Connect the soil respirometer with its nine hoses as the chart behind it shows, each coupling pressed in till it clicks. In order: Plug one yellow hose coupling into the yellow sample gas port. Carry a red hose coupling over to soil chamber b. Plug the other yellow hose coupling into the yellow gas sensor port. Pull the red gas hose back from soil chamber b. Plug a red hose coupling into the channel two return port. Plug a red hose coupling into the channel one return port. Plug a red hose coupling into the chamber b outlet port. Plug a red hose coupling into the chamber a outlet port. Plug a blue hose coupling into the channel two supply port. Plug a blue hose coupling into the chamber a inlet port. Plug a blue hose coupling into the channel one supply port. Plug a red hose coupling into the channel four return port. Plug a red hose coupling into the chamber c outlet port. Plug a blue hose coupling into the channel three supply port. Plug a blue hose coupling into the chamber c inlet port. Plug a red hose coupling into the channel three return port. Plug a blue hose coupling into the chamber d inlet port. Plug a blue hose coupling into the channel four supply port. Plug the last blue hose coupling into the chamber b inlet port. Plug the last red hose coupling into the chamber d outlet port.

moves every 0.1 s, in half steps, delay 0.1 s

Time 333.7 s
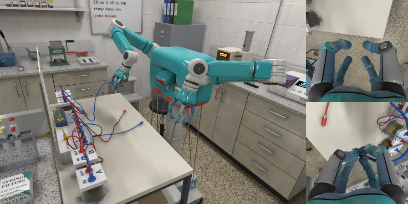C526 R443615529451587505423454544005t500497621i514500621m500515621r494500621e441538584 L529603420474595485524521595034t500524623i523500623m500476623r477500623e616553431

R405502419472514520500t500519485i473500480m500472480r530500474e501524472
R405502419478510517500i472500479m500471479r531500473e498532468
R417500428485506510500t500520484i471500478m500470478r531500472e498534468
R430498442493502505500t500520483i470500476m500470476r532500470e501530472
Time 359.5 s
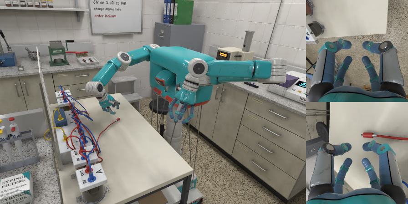C526 R446645510534582546409541495034t500476623i524500623m500524623r476500624e455581550 L529602420474596486543525587034t500524623i524500623m500476623r476500623e616553431

R520540502500506500500
R521542504
R516540502500504502500
R512538503
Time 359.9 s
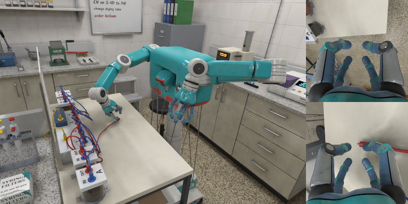C526 R449654510535582545409540499034t500476623i524500623m500524623r476500624e455586550 L529602420474596486543525587034t500524623i524500623m500476623r476500623e616553431

R508534503e508516499
R504526503e508512499
R504516501
R504512501i502500501 L502498500
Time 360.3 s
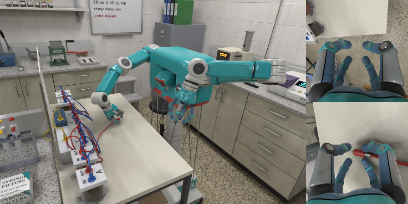C526 R450659511535582545408540499032t500476623i521500622m500521622r476500624e456589549 L529602420474595486543525587034t500524623i524500623m500476623r476500623e616553431

R502510504500500498500t500504500i498500501m500498501r506500499
Ri499500502r506500500
Rt500504500i499500502m500499502
Rt500504500i505500502m500504502r505500500
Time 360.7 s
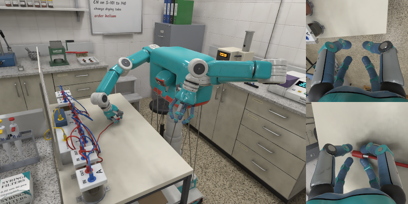C526 R450659510535582544408540499024t500480623i517500622m500518622r481500623e456589549 L529603420474596486543525587034t500524623i524500623m500476623r476500623e616553431

Rt500504501r506500500
Rt500504500
Rt500505500r506500500
Rt500505500i505500502r506500500
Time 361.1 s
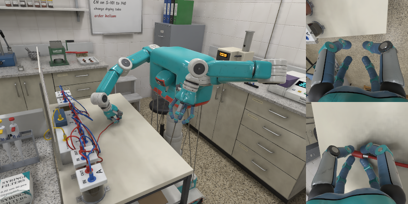C526 R450660511535582544408540499019t500485623i518500621m500518621r486500624e456589549 L529603420474596486543525587034t500524623i524500623m500476623r476500623e616553431

Rt500505500r501500499
Rt500505500
Rt500505500
Rt500505500
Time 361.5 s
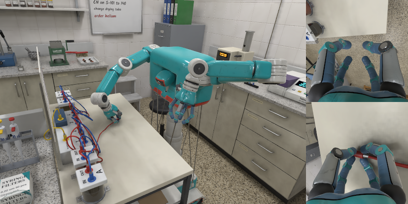C526 R450659511535582545408540499013t500491623i518500621m500518621r486500623e456589549 L529603420474596486543525587034t500524623i524500623m500476623r476500623e616553431

Rt500505500
Rt500514491i483500492m500483492r521500488
Rt500526477i466500475m500466474r537500468
Rt500531469i460500463m500460462r543500455
